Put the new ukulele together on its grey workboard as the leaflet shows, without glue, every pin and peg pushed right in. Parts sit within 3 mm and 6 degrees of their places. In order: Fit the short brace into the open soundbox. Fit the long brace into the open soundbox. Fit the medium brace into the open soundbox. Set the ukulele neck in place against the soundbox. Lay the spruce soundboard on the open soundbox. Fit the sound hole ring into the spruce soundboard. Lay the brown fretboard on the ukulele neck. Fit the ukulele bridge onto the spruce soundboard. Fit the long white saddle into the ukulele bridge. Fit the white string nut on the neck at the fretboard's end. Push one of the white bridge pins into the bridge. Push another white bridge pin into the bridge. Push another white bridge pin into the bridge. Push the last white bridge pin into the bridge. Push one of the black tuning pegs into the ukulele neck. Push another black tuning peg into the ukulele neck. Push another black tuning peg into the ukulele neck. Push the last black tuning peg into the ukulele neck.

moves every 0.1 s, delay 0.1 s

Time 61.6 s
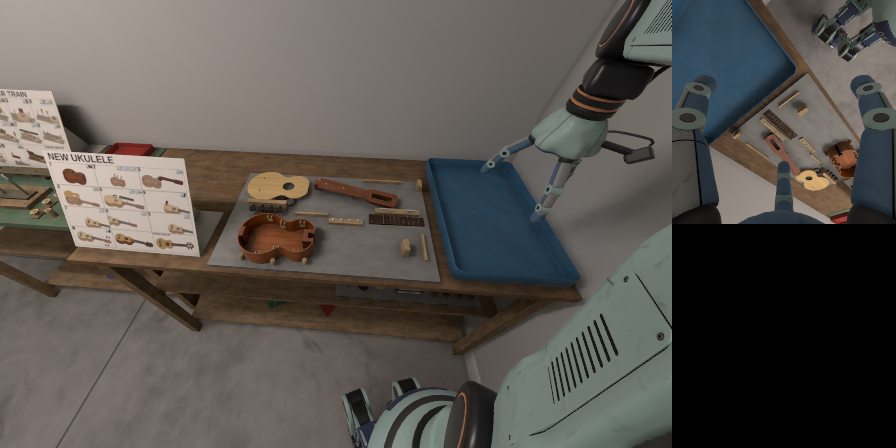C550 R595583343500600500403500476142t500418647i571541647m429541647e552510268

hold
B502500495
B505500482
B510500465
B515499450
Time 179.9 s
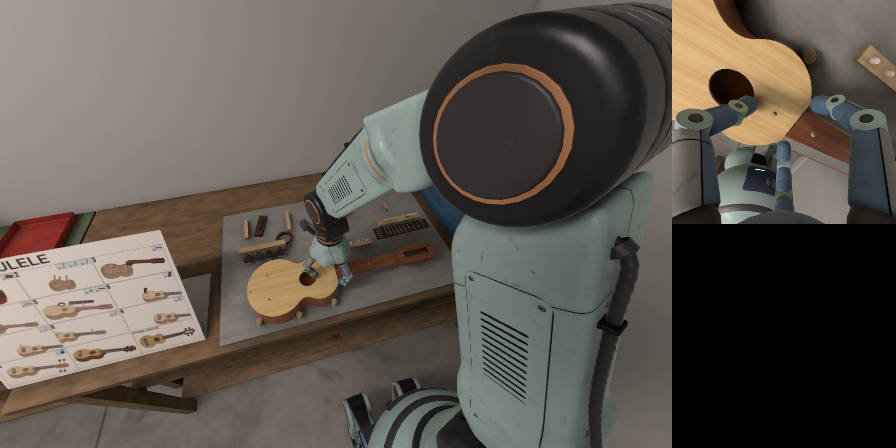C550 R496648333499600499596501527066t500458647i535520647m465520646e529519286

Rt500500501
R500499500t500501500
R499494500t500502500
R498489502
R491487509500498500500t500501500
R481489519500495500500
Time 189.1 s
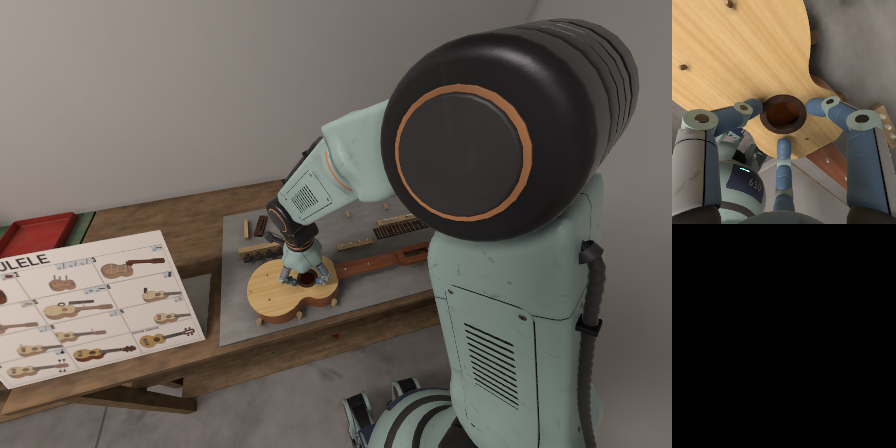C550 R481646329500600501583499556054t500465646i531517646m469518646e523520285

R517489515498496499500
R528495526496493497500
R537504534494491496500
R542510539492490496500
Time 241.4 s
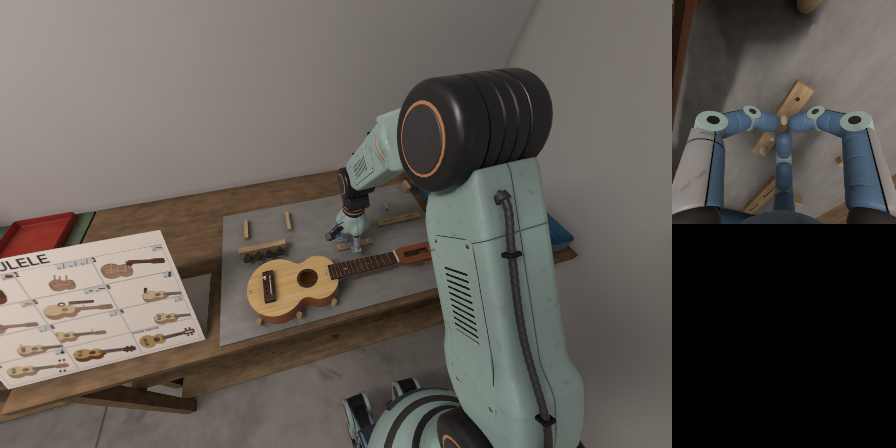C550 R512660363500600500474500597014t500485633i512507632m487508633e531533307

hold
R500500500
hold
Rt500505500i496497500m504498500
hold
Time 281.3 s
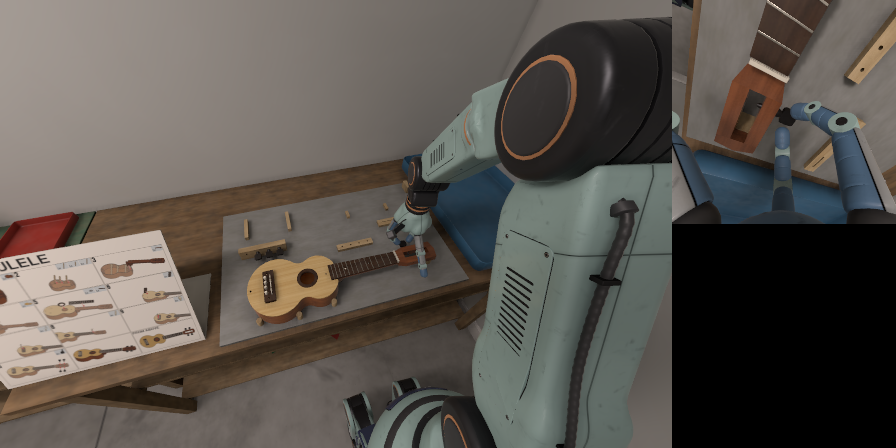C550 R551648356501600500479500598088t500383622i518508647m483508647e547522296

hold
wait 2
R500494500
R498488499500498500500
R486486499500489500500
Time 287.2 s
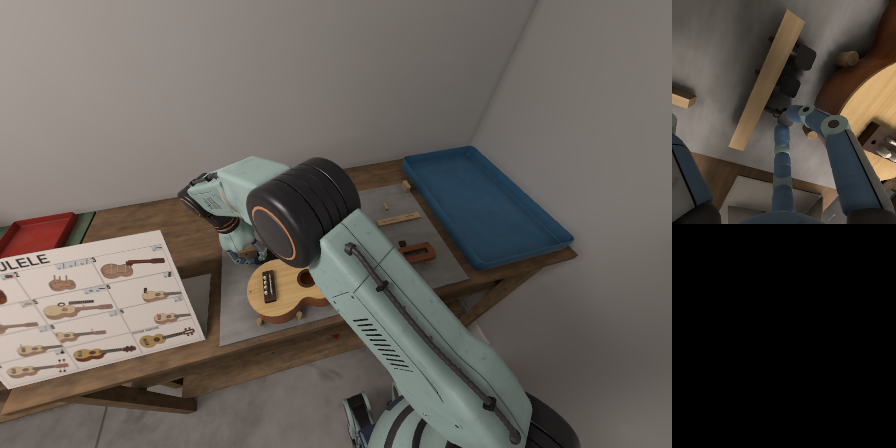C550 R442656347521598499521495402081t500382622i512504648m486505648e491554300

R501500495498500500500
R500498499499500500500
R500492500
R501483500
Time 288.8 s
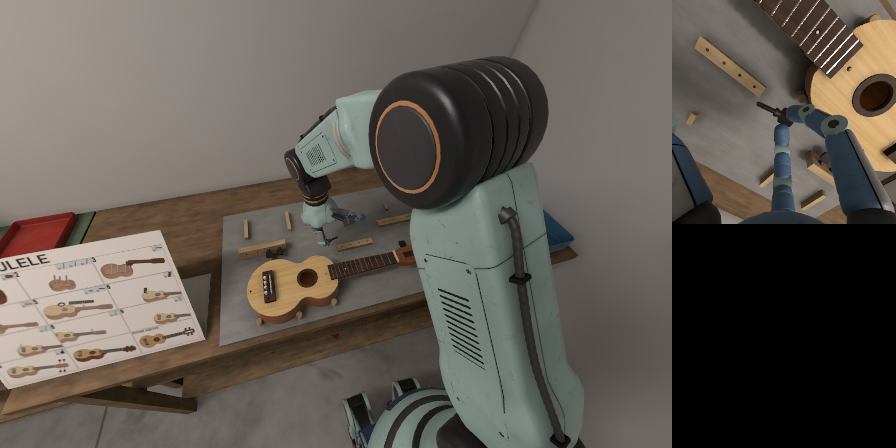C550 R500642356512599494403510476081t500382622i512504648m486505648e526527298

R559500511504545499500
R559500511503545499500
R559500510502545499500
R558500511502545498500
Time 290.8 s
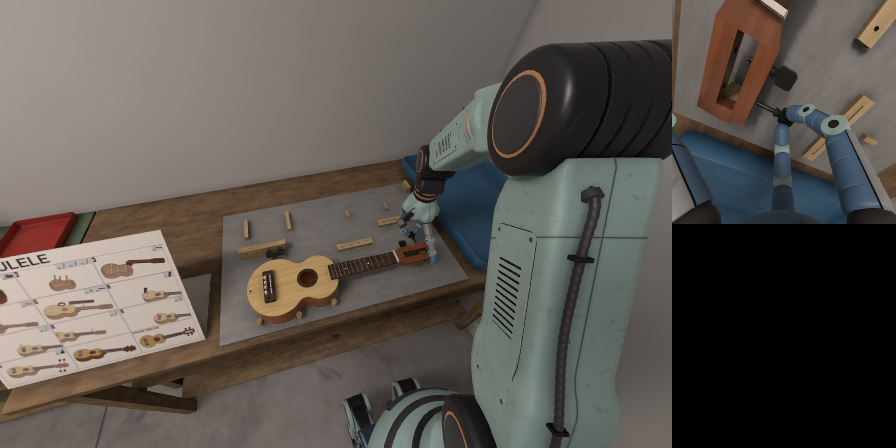C550 R558649365503600498476503597081t500382622i512504648m486505648e550526302

R500500498
R501500495
R502500491
R503500489
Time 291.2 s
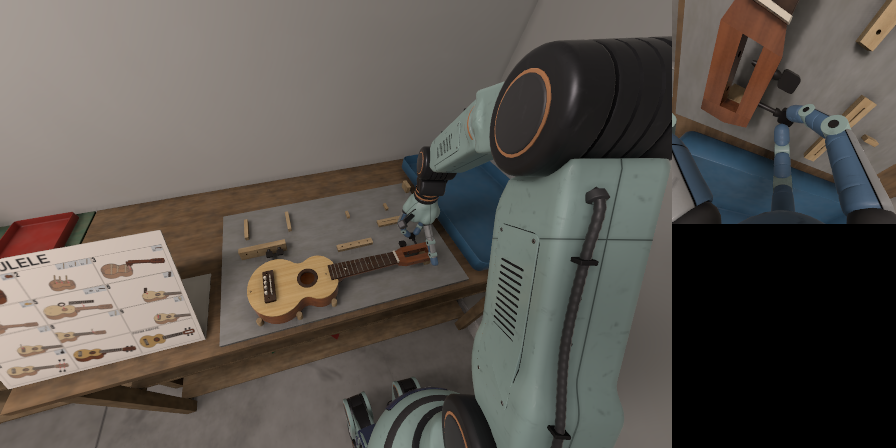C550 R559649362503600498476503597081t500382621i512504648m486505648e550525300

R503500489
R503500490
hold
hold
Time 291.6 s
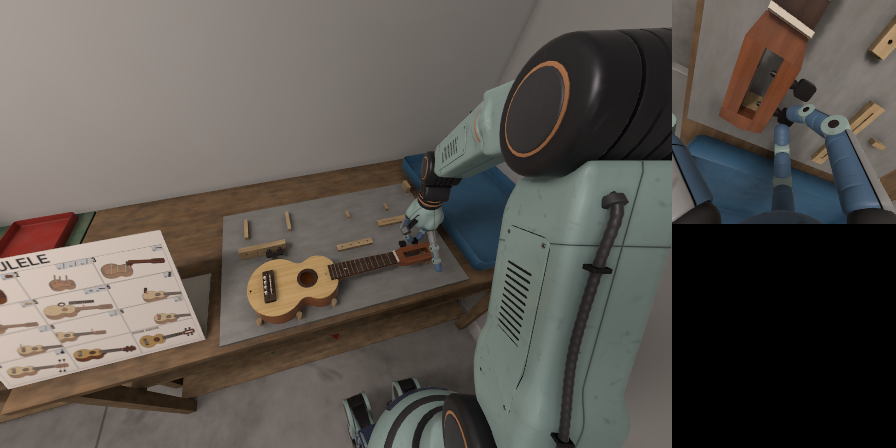C550 R560648359503600498476502597081t500382621i512504648m486505648e551523298

hold
R500500499
hold
hold
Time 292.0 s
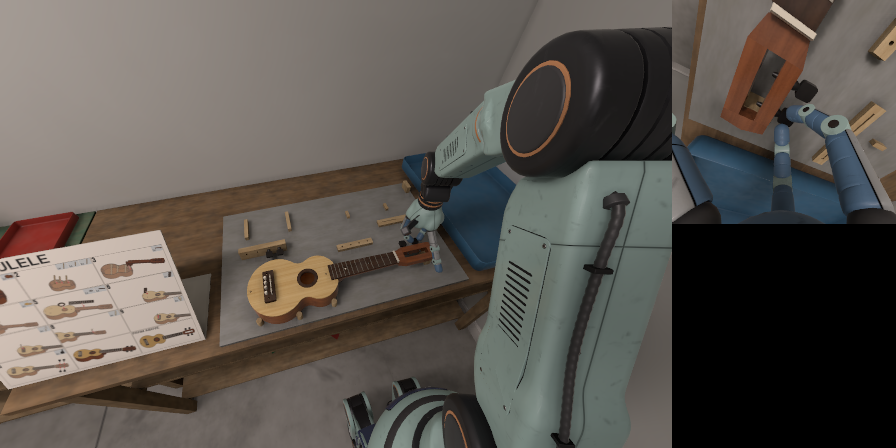C550 R560648358503600498476503597081t500382621i512504648m486505648e550523298

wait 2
Rt500500501i506503500m497502500
Rt500499499i505503499m496503500
Rt500499500m494503501
Rt500501500i503503500m497502500
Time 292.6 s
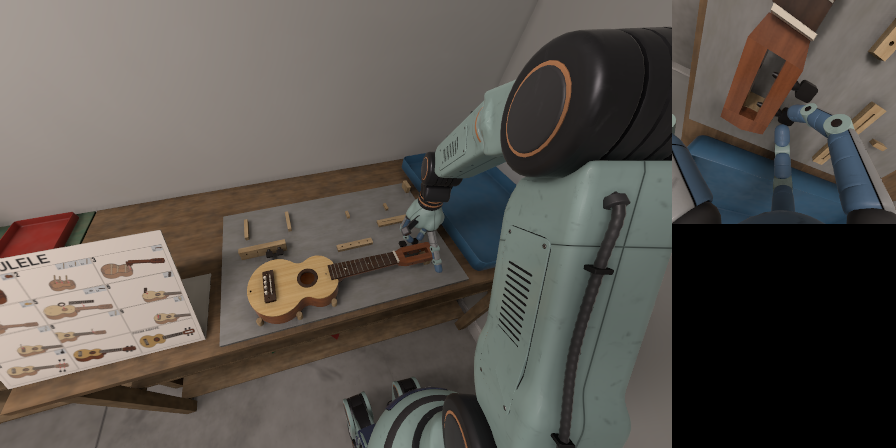C550 R560648358503600498476503597084t500383622i515506647m485506648e551523298

Rt500501501i500502500m500501499
Rt500501501m502501499
Rt500502501i499501500m501501499
Rt500502501
Rt500502501m500501499
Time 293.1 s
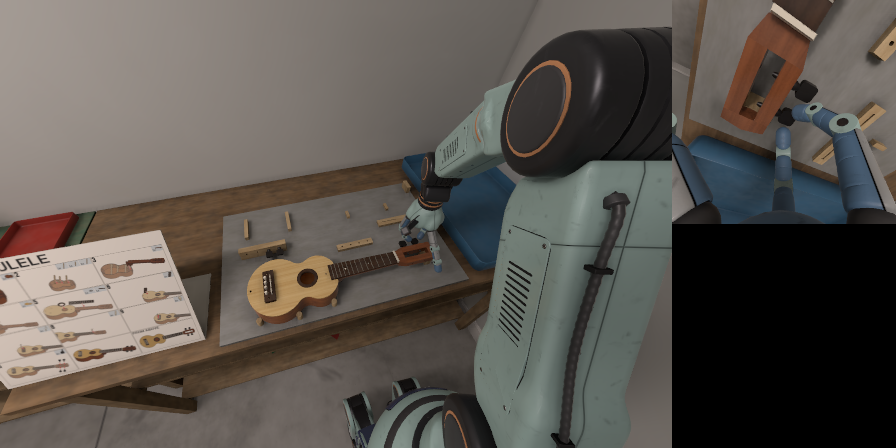C550 R560648358503600498476503597085t500386625i517509647m483509647e551523298

Rt500499499
Rt500497497
Rt500497497
R500499500t500497497
R500493499t500497497
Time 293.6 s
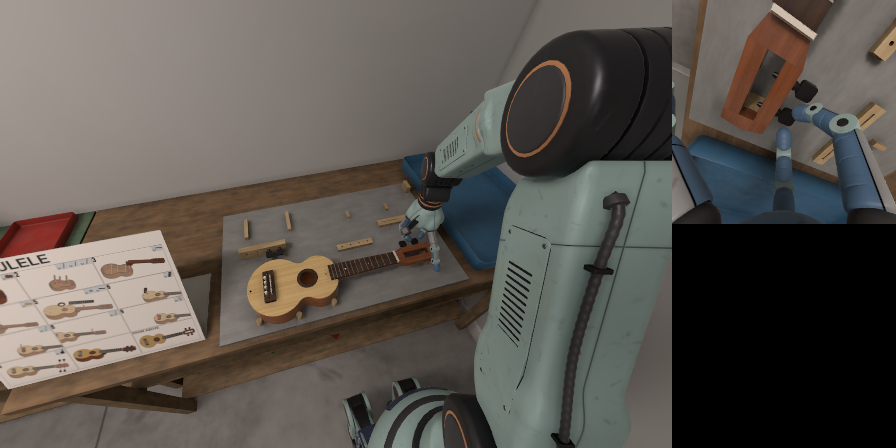C550 R560648358503600498476503597083t500389628i516509647m483509646e550523298

R497487499500497501500
R482487499500485502500t500497497
R465491499500471502500
R450497499499458503500
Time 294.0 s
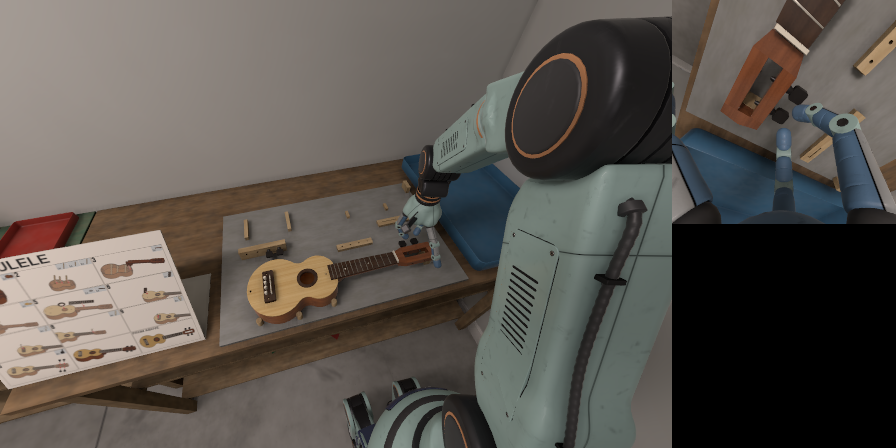C550 R554644358501600498461502592083t500389628i516509647m483509646e549522295

R441502498499450504500
R438505498500448505500
R437506498501447506500
R437506498502447506500
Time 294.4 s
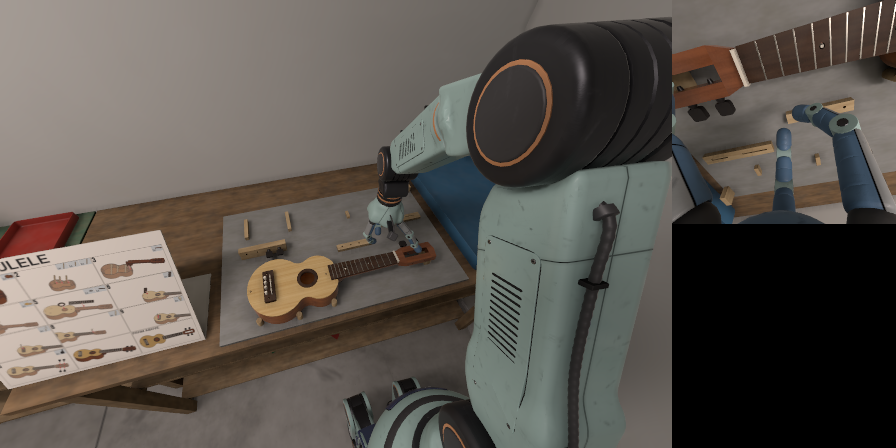C550 R525645357496600497405497531084t500389628i516509647m483509646e539523296

R436505498503446506500
R436505497503446506500
R437506497503447506500
R436506498504447506500
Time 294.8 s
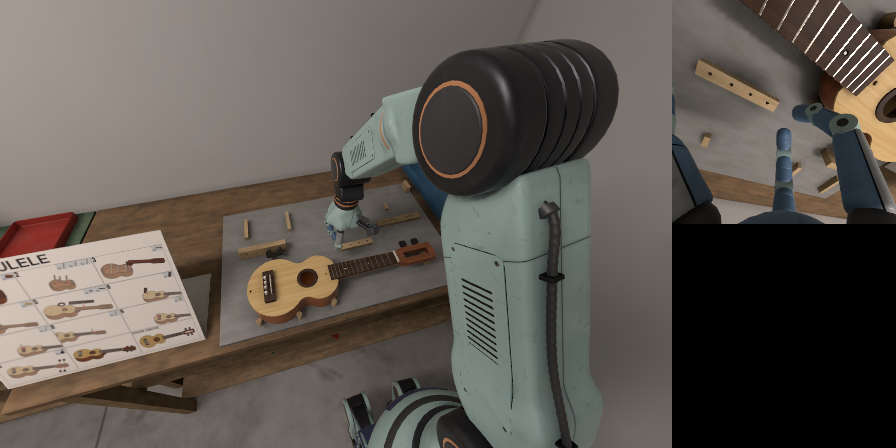C550 R500647357492600496409491460084t500389628i516509647m483509646e532525298

R436505499506446507500
R436505498506446507500
R438505498506449507500
R441505498507452507500
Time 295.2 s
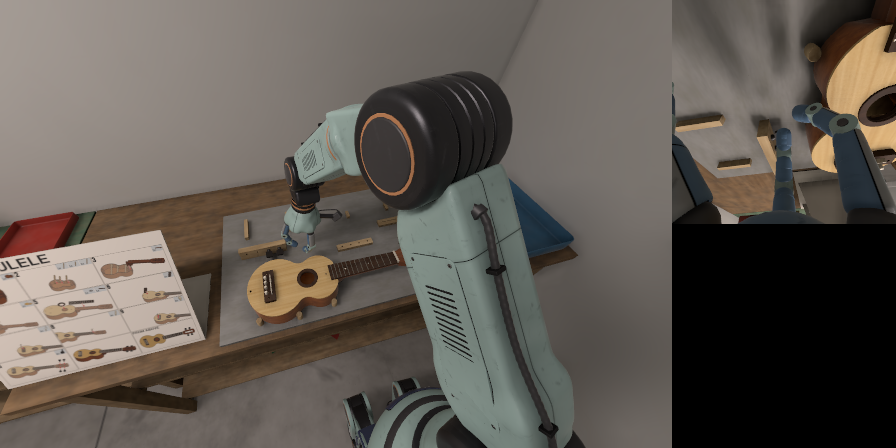C550 R469650356486599494477491403084t500389628i516509647m483509646e517534302

R448505499507457506500
R463503499505469505500
R477502500503481504500
R489501500502490502500
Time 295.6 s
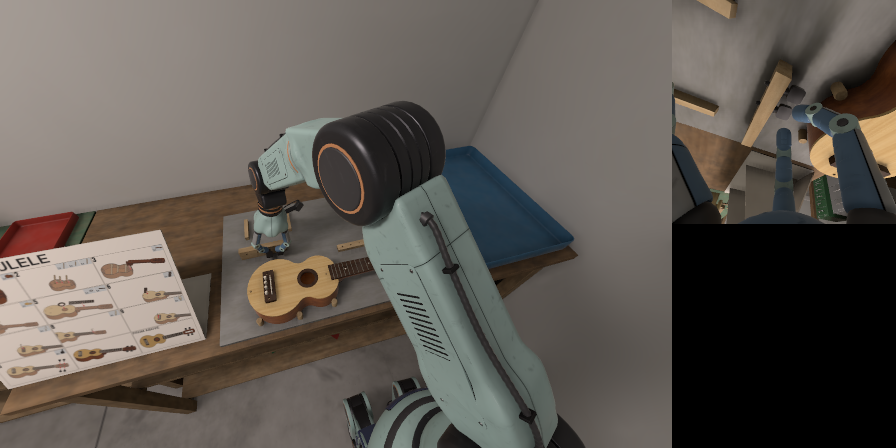C550 R451651355483598494527499404084t500389628i516509647m483509646e509540303

hold
R500500501
R500500501
R500501501
R500506501500501499500
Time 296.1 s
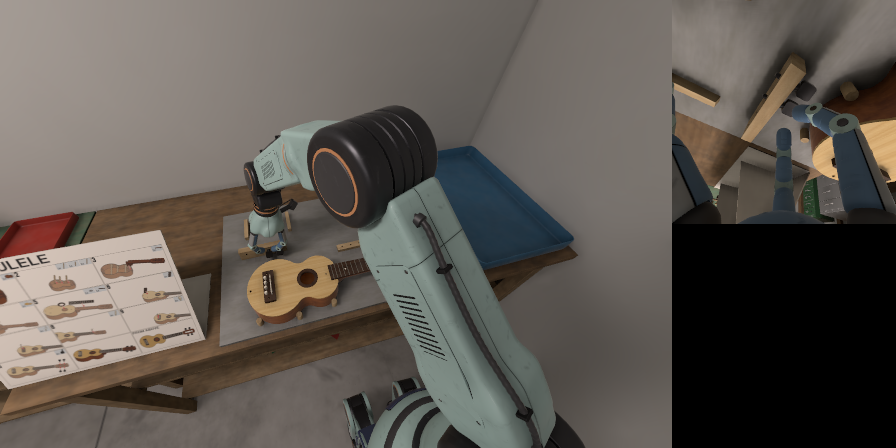C550 R450652355482598494529500404084t500389628i516509647m483509646e509540304

R499511501
R499512500501501499500
R500509500
R500505500
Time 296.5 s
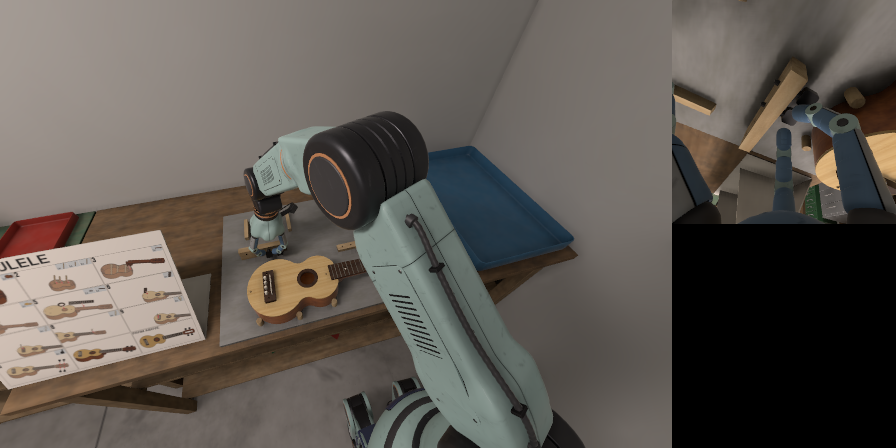C550 R450656355484599495528500404084t500389628i516509647m483509646e507543305

hold
hold
hold
Rt500507507i494497500m505497501
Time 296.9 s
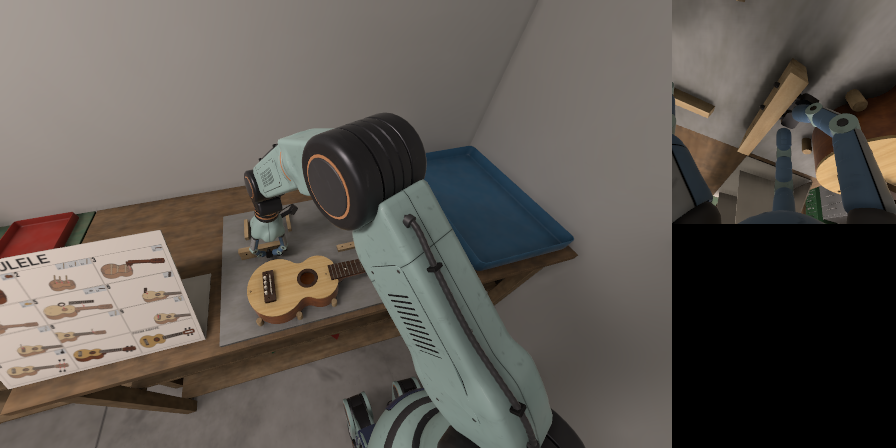C550 R450656355484599495528500404084t500389628i516509647m483509646e507543305

Rt500501501
Rt500495495i493496499m506497500
Rt500490490i492496498m508496498
Rt500494494i491495497m509496497
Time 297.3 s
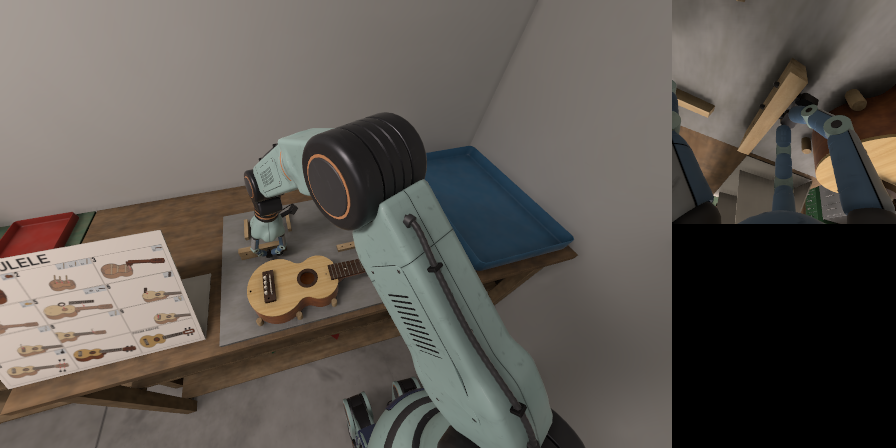C550 R450656355484599495528500404080t500387627i513507648m486507648e507543305

Rt500497497
Rt500498497i491497496
Rt500498498
R500501501
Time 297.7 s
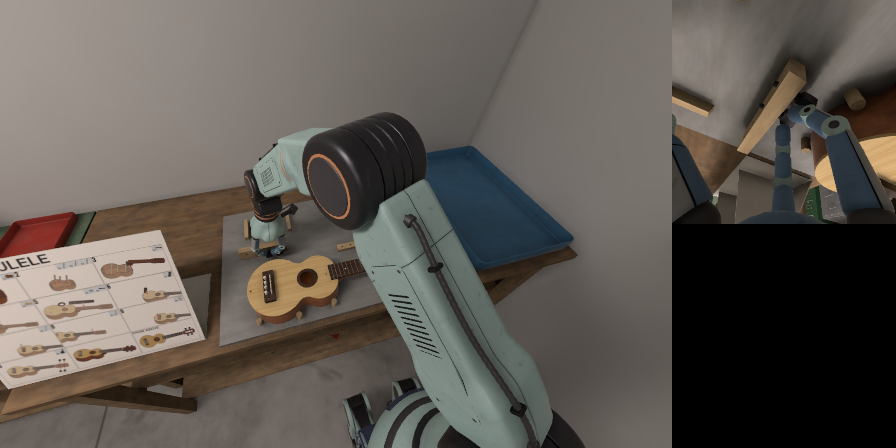C550 R450656355484599495528500404081t500384624i513506648m486506648e507543305

hold
hold
R500500501
R500499501
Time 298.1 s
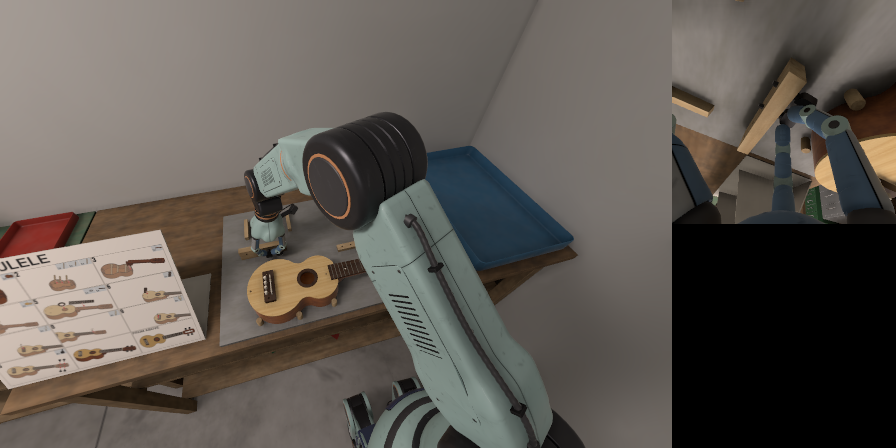C550 R450656355484599495528500404083t500381621i512506648m486506648e507543305

R500499500
R500500499
R501500496499500499500
R502500493497500499500
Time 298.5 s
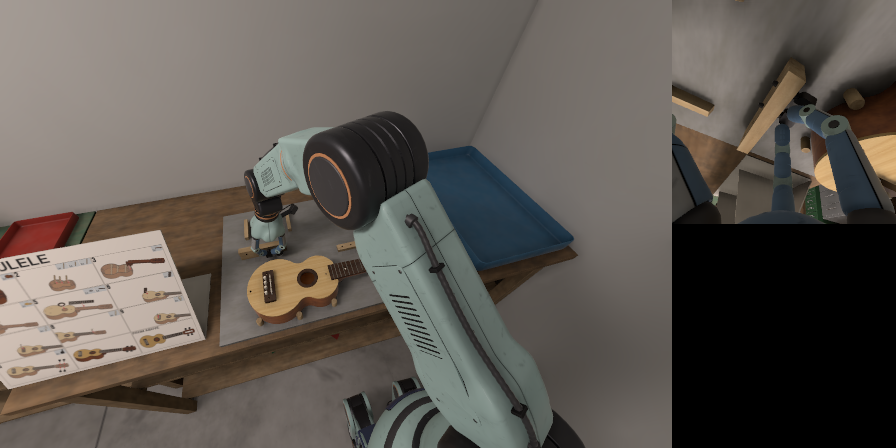C550 R451656354484599495528499404082t500381621i512505648m486505648e507542304

R502500491497500499500
R503500490497500499500
R503501490497500500500
R502501491497500500500
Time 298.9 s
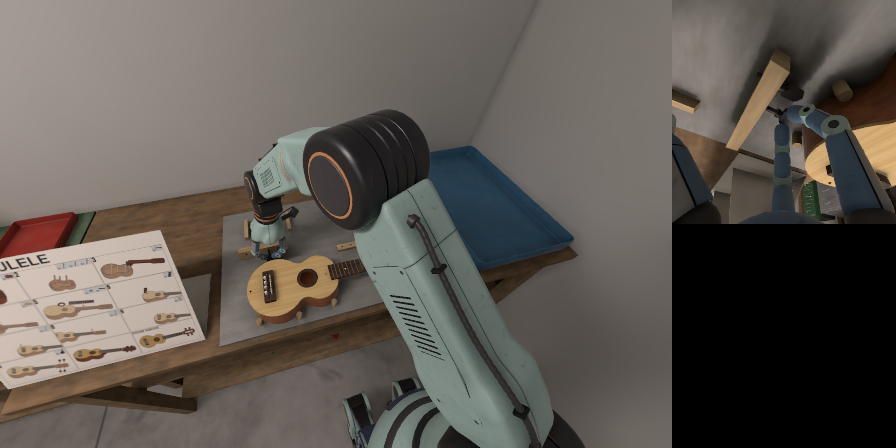C550 R452656351485598491528495404082t500381621i513505648m486505648e507542304

R501500495
R500498498
R500491500
R501483500
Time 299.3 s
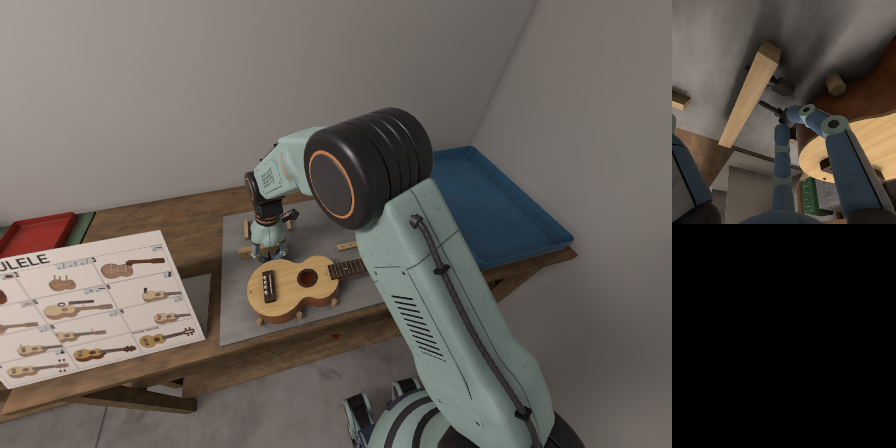C550 R452654349485598489528493404082t500381621i513505648m486505648e508540303

R502473500500502499500
R504467499499507499500
R513470497497523497500
R524479496495539495500
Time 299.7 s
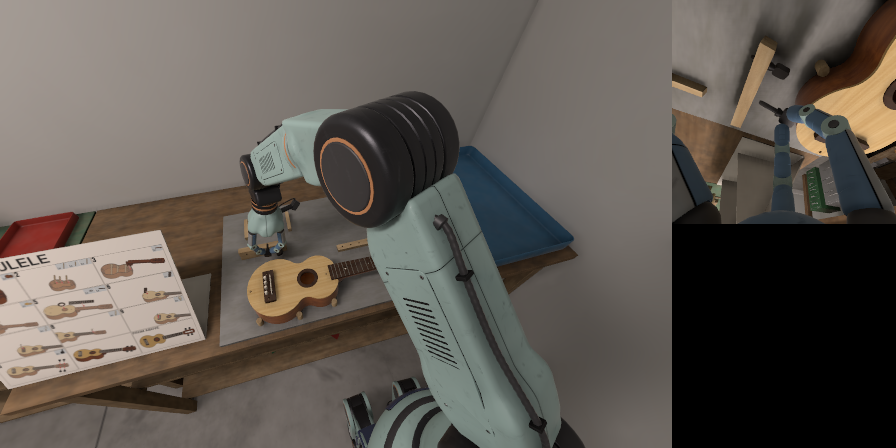C550 R454643349485598489518492402082t500381621i513505648m486505648e511536300

R529489495495548494500
R531497495494552494500
R530500495494551494500
R530501495495551494500
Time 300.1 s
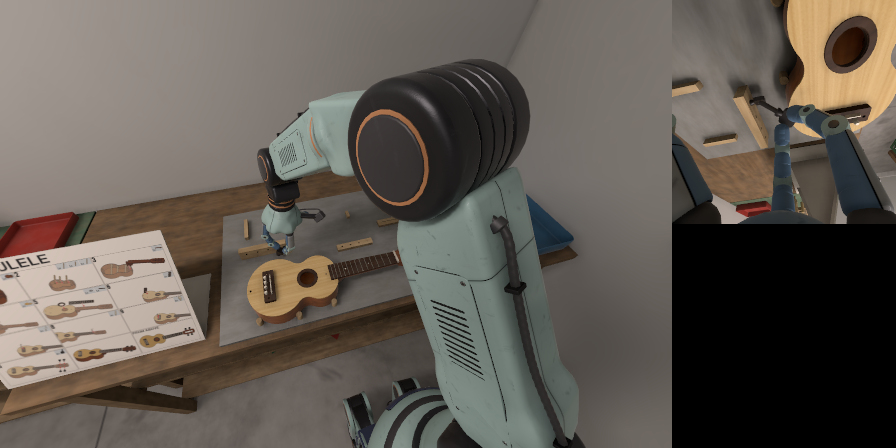C550 R468639346487599492439486422082t500381621i513505648m486505648e520527294

R530501495495551495500
R530500495495552496500
R530500495495552496500
R530500495496551496500
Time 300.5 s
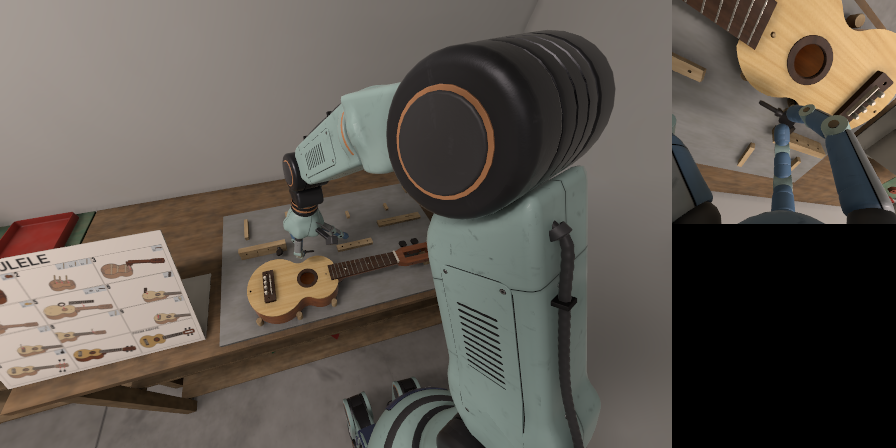C550 R480639344488599495403487480082t500381621i513505648m486505648e525523291

R529500495496551496500
R530500495496552496500
R530500495496552497500
R530500495496552498500
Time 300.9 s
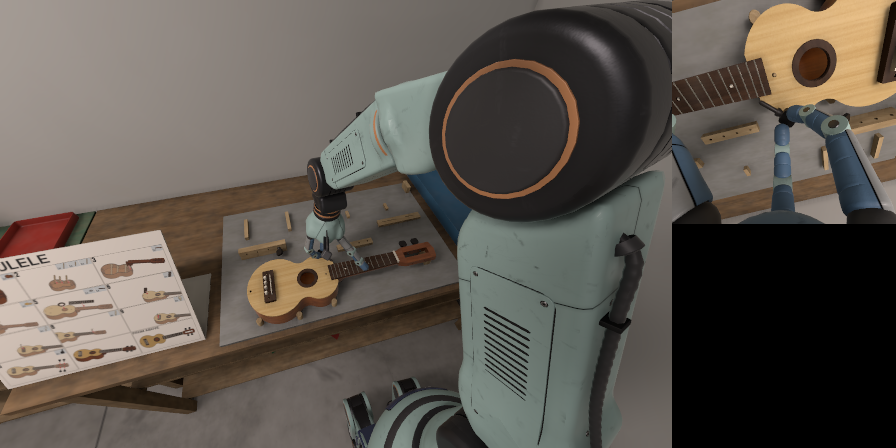C550 R493639342490599498417493556082t500381621i513505648m486505648e531519287

R530500495496553498500
R530500495497552498500
R530500495497551498500
R530500495497553499500
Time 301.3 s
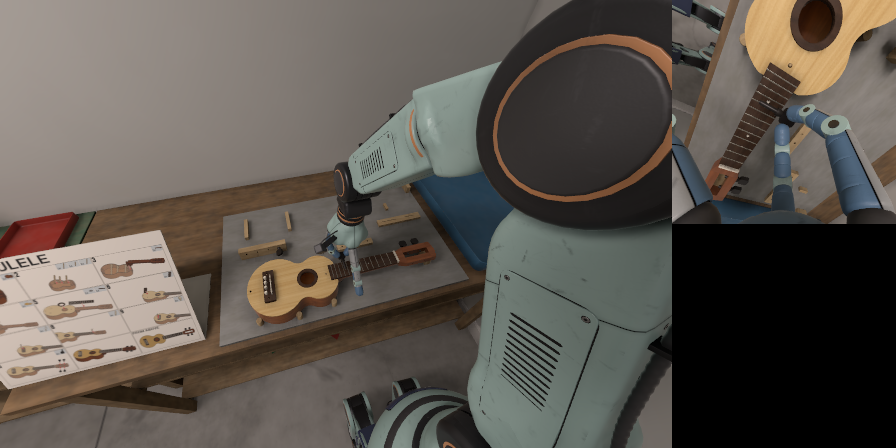C550 R508639339492600500491499600082t500381621i513505648m486505648e538515281

R531501495498553499500
R530500495498551499500
R529500495498551500500
R530500495498552501500
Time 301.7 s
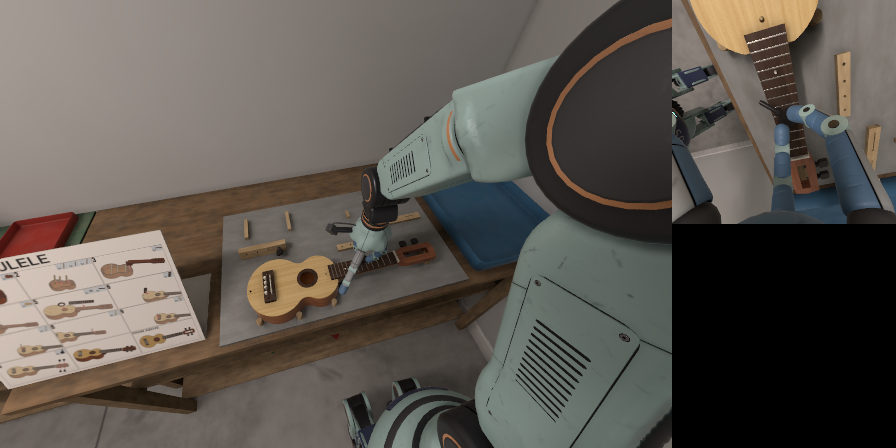C550 R521639337493600503566502575082t500381621i513505648m486505648e542513277

R530500495498552501500
R530500495498552501500
R530501495499552501500
R530500495499552501500
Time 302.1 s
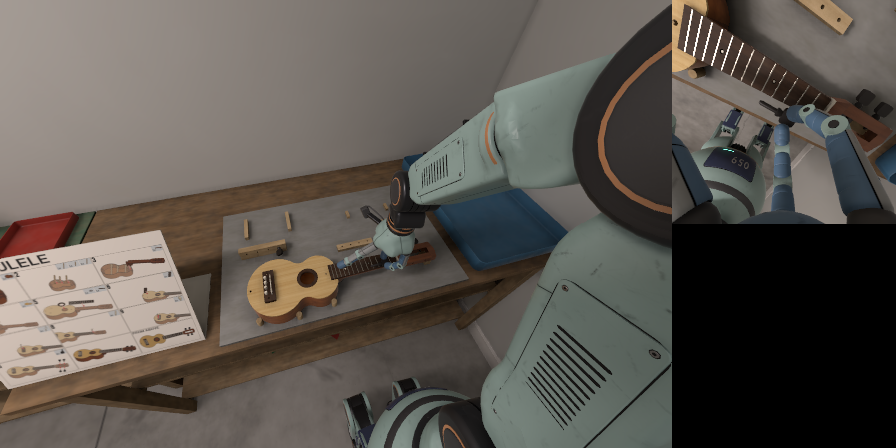C550 R535639335494600506600505505082t500381621i513505648m486505648e545511273

R530500494499553501500
R530500495499552502500
R531500495500552503500
R529502495500550503500
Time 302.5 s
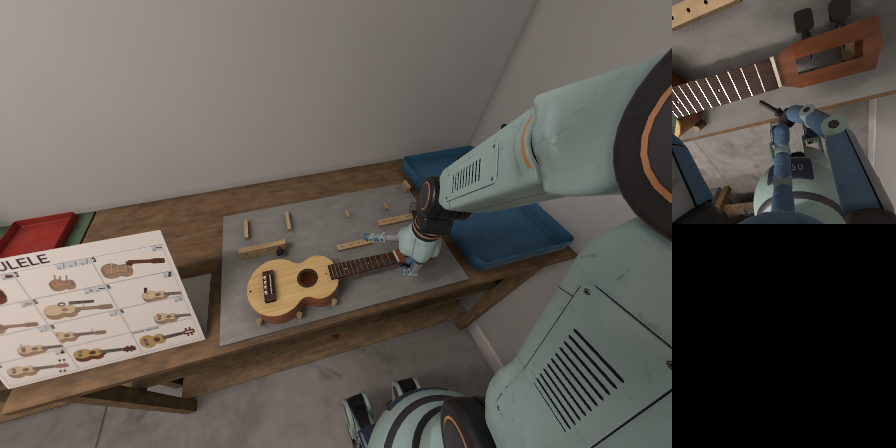C550 R547639333496600508579508439082t500381621i513505648m486505648e547510270

R526510495500545502500
R521518497500537502500
R512520499500521501500
R505518500500508500500
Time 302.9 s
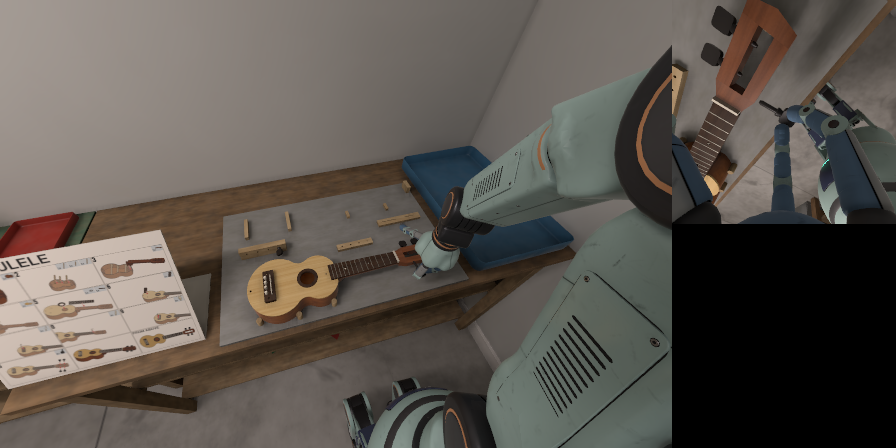C550 R557645331497599510527511404082t500381621i513505648m486505648e549512274

R501510499500502499500
R500503499
hold
hold
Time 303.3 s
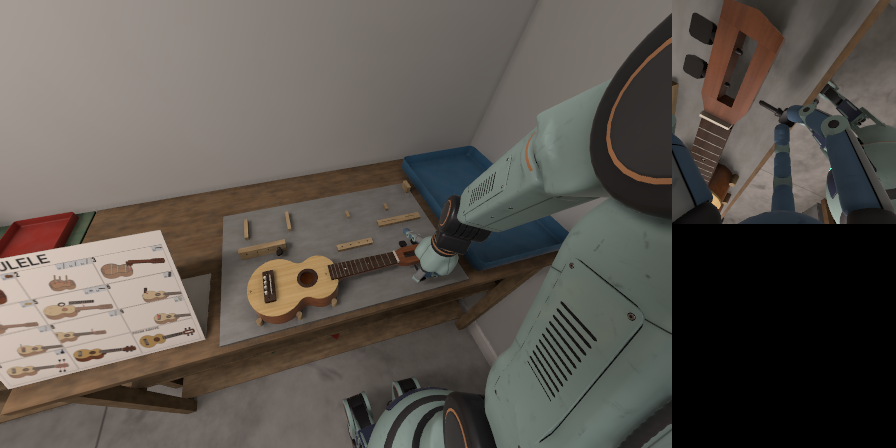C550 R558648331498599510525510404082t500381621i513505648m486505648e549512277

R498501502499499500500
R497501504
R498500505
R498500506
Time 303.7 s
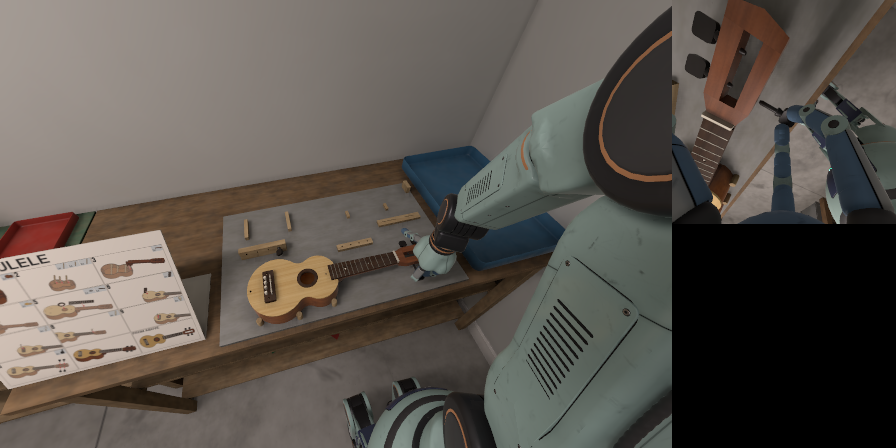C550 R557648332498600509526509404082t500381621i513505648m486505648e549513278

R498500509
R497500511
R497500511
R497500509
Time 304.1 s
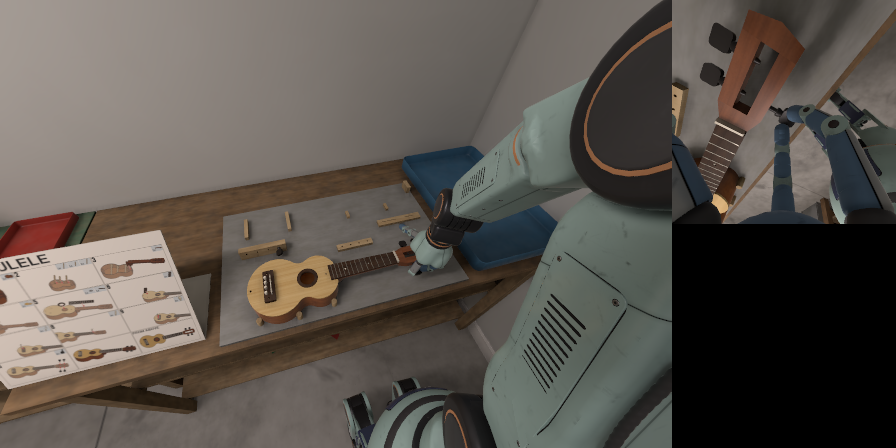C550 R556648336498600509526509404082t500381621i513505648m486505648e549514281

R498500506
hold
hold
hold
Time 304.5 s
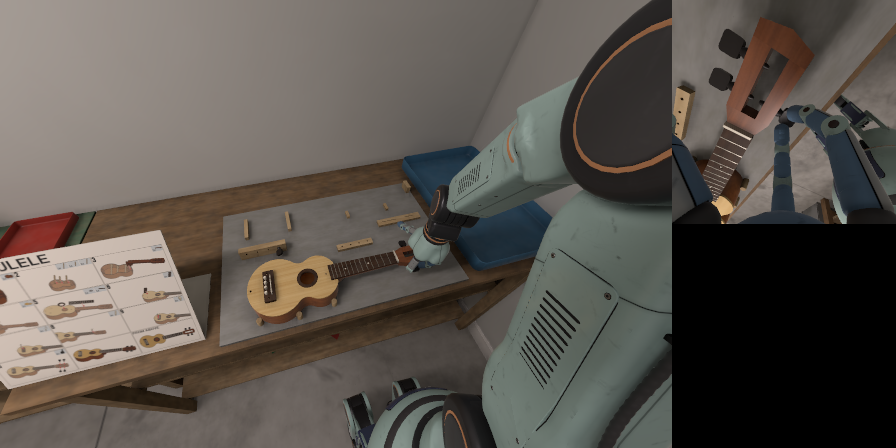C550 R555648338498600509526509404082t500381621i513505648m486505648e549514282

Ri506503500m497502500
Ri505503499m496503500
Rm494503500
Ri503502500m497502500
Ri500502500m500502499
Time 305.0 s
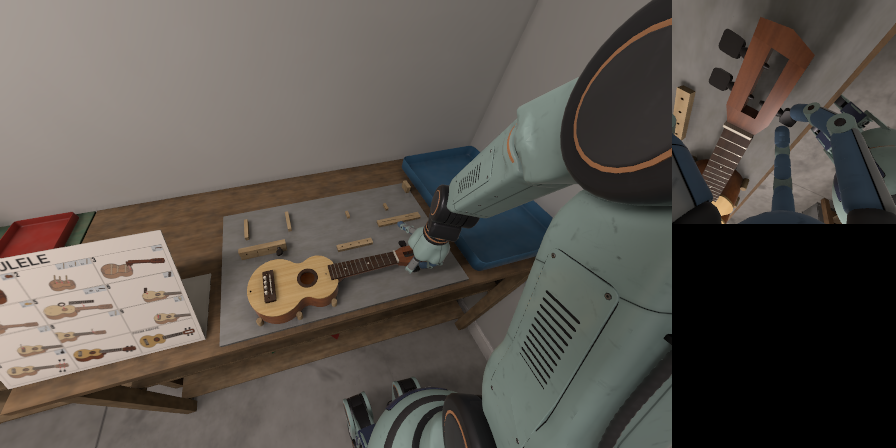C550 R555648338498600509526509404088t500381621i517508647m482507648e549514282

hold
hold
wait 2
R500493500500499500500
R499486500500497500500
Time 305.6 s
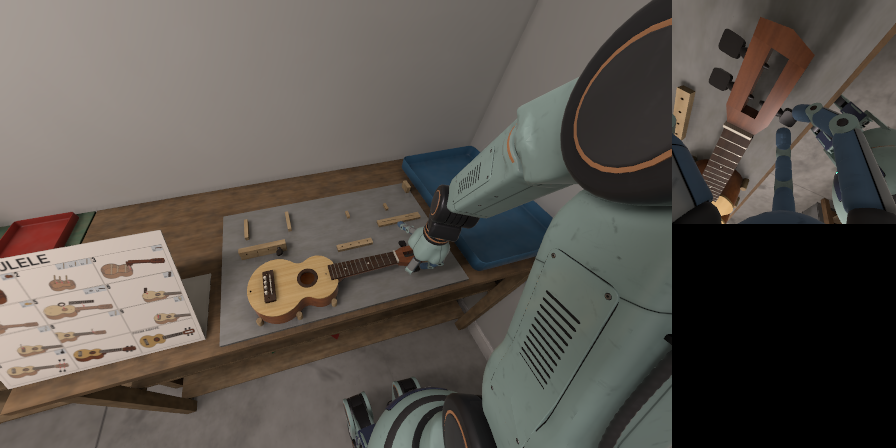C550 R555647338498600509526510404089t500381621i517509647m483509647e549514280

R492485501500486499500
R485488503500471498500
R478494504500459497500
R473499505500451497500
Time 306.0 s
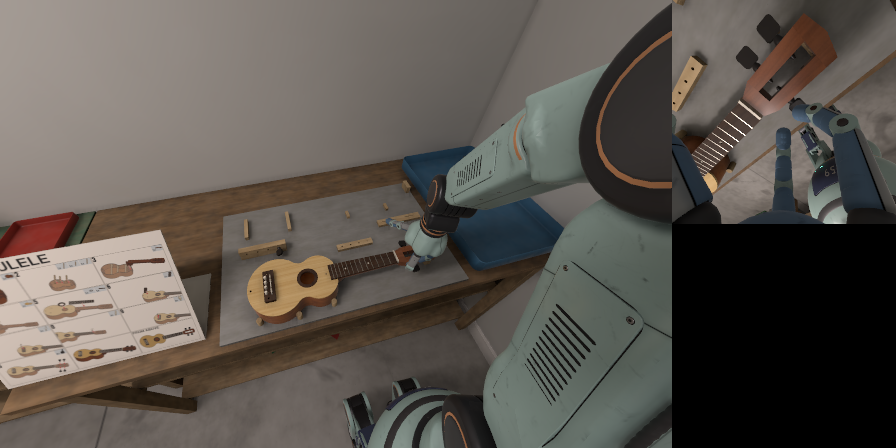C550 R549642339497600509561508421089t500381621i517509647m483509647e547513277

R471501506500448497500
R472501506501448497500
R472501505501447498500
R472501505501447498500
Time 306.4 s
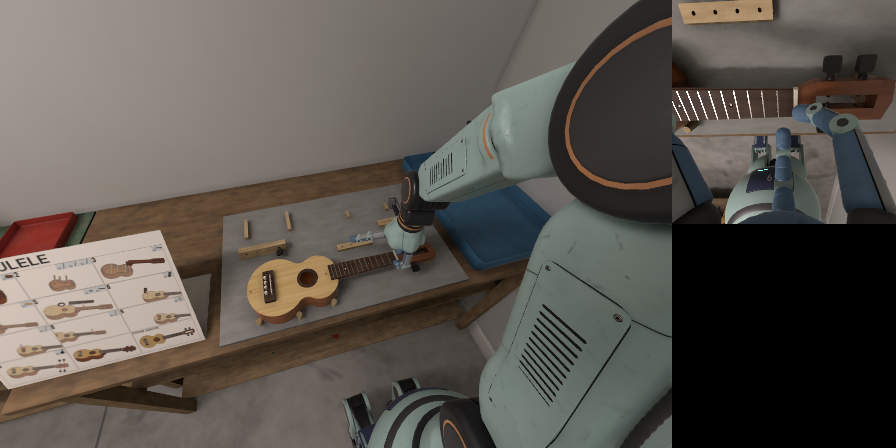C550 R538642341497600507598505480089t500381621i517509647m483509647e545513279

R471501506502447498500
R471501506502447498500
R472500506502446499500
R473501505502448499500
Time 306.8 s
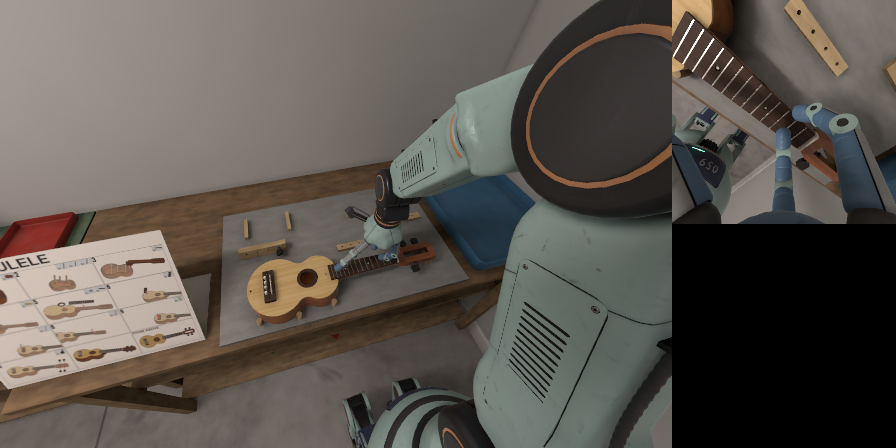C550 R524643344495600505576501565089t500381621i517509647m483509647e541515283

R472501506502447499500
R472501506502448499500
R471501505502447499500
R471501505503447499500
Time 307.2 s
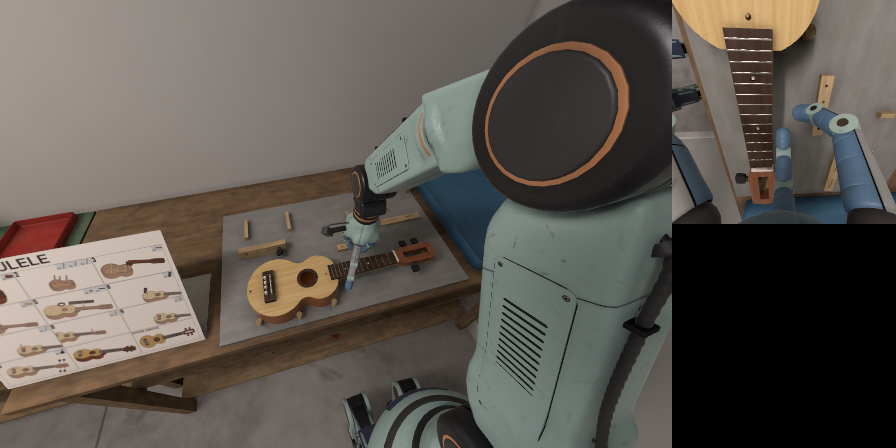C550 R513643346494600503515498599089t500381621i517509647m483509647e538517286

R472501506503447500500
R472501506503448500500
R472501505503448500500
R471501505503447501500
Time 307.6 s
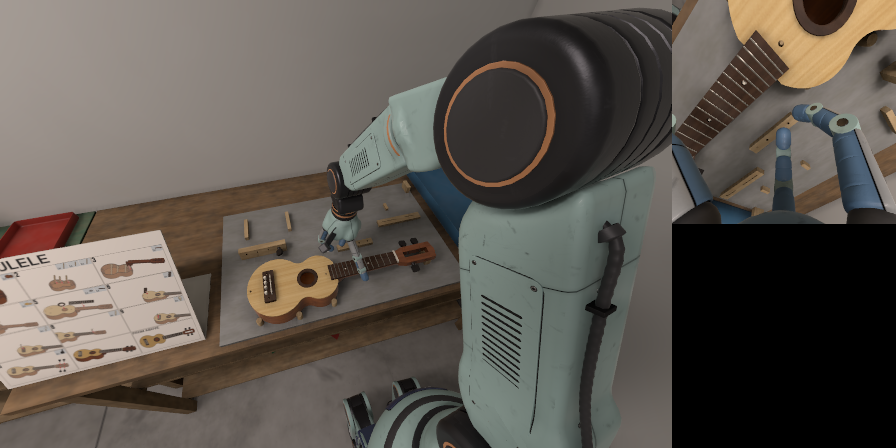C550 R500644349493600502439494579089t500381621i517509647m483509647e533520290

R472501506504447501500
R472501506504447501500
R471501505504447501500
R472501506505448501500
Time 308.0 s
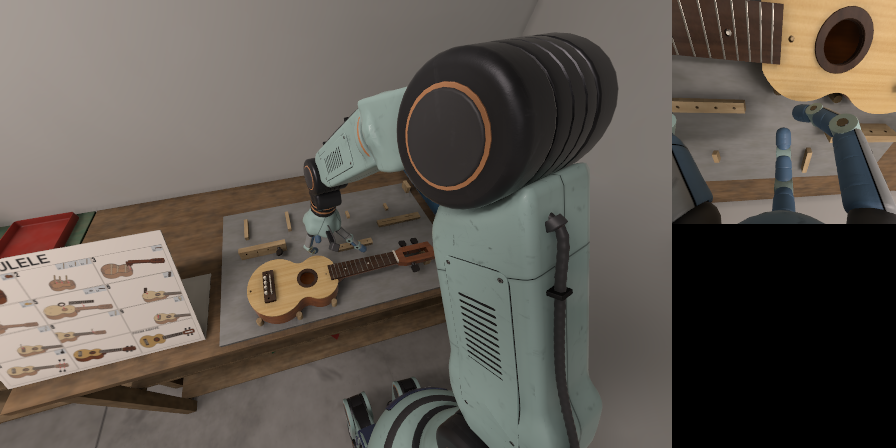C550 R488644351491600500401491510089t500381621i517509647m483509647e528524293

R472500506505447501500
R472501505504448502500
R471501505505447502500
R472501506505448502500
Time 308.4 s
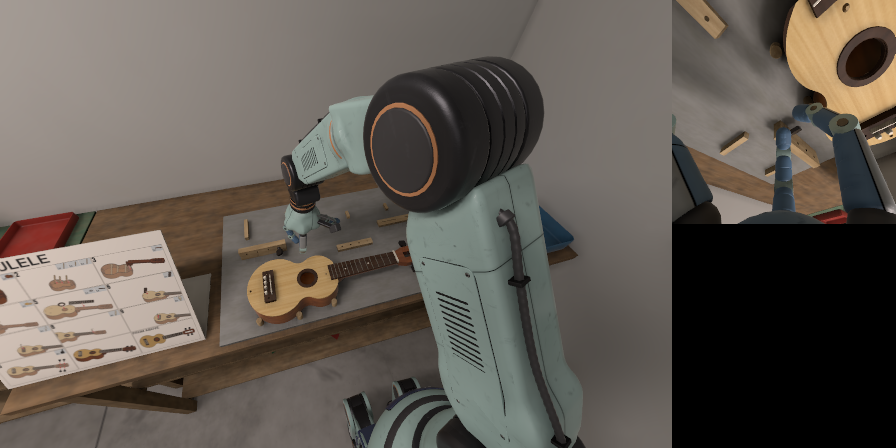C550 R474645354489599498432491427089t500381621i517509647m483509647e520529298

R472501505505447502500
R472501505506447503500
R474504505505452503500
R478509505504459503500
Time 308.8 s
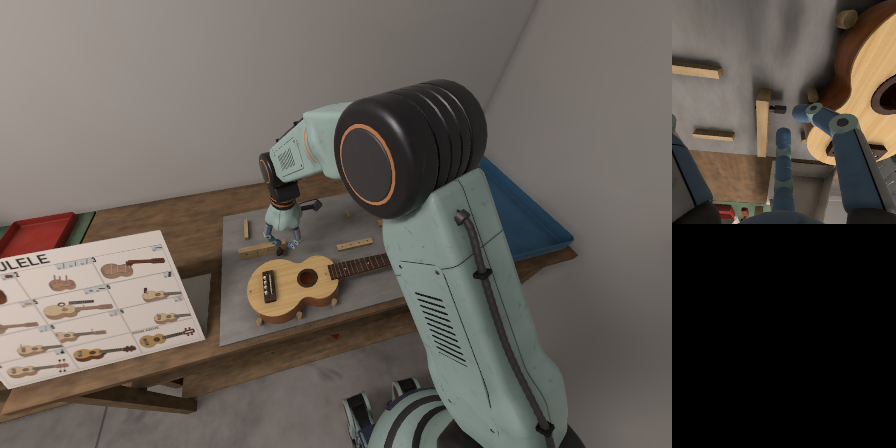C550 R461646356488599496503497400089t500381621i517509647m483509647e514535301

R487514503503475502500
R495515501502489501500
R499510500
hold
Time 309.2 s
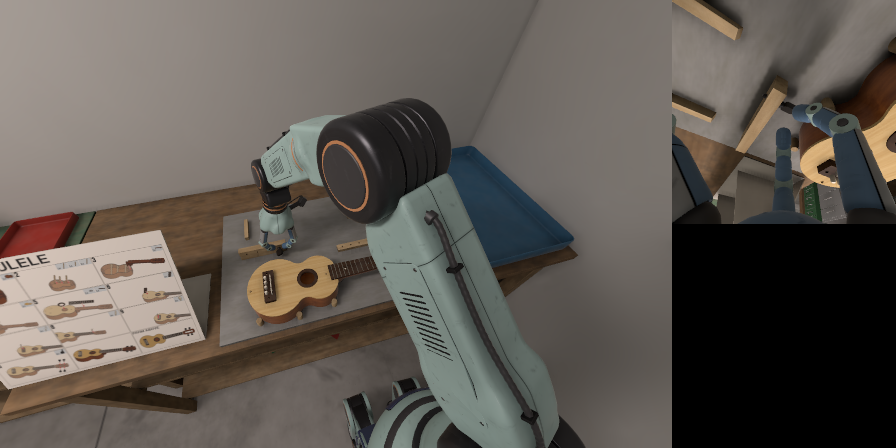C550 R458651357488599496528499404089t500381621i517509647m483509647e511538303

hold
hold
R499499500500500497500
R498497499501501493500
R497496499503501489500
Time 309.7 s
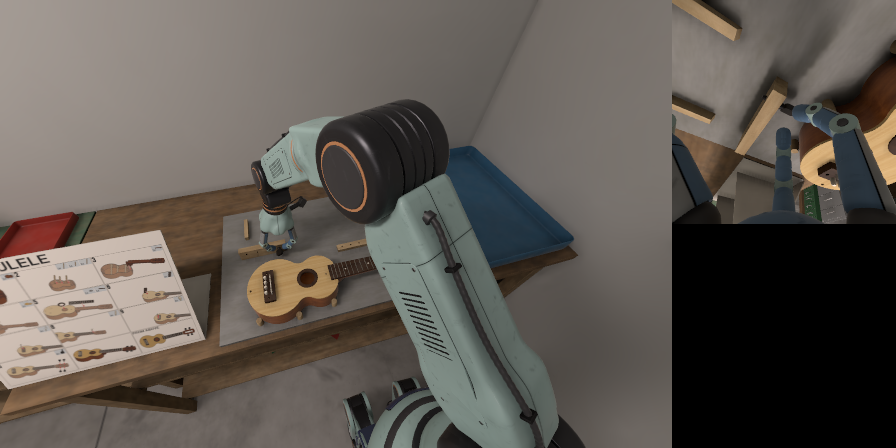C550 R458651357489599496527499404089t500381621i517509647m483509647e510539303

R496495499504502484500
R495494499504503481500
R494493499505503478500
R494492499506502477500
